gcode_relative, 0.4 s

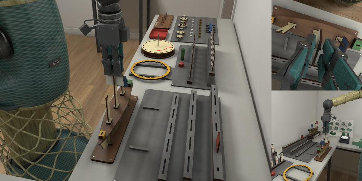R 554 -77 220, 0 1 -100, -31 95 1, 16. Base. Camera 960 -615 591, -43 71 -56, 86 52 -1

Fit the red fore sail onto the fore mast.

G91 G1 X45.1 Y-0.5 Z27.1 A0.0 B0.2 C-10.5 S22.0
